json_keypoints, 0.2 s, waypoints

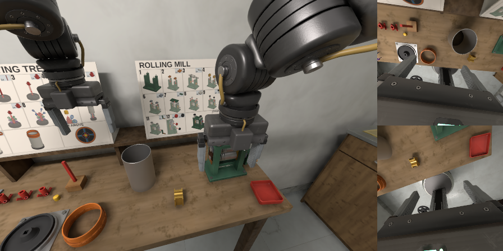R 367 -121 250, 0 0 -100, 0 -100 0, 110. L 485 229 293, 0 0 -100, 0 -100 0, 110. Base. Camera 140 -8 497, 85 -8 -52, -10 -100 0
{"right": {"points": [367.3, -120.6, 370.0, 367.1, -55.7, 250.0, 367.1, -185.7, 250.1]}, "left": {"points": [485.0, 228.9, 412.9, 484.9, 163.7, 293.0, 484.9, 293.7, 292.8]}, "base": [0.0, 0.0, 0.000]}

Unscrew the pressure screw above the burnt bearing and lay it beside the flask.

{"right": {"points": [367.1, -121.3, 370.0, 367.0, -56.3, 250.1, 367.0, -186.3, 250.0]}, "left": {"points": [484.9, 228.2, 413.1, 484.9, 163.1, 293.1, 484.8, 293.1, 293.0]}, "base": [0.0, 0.0, 0.062]}
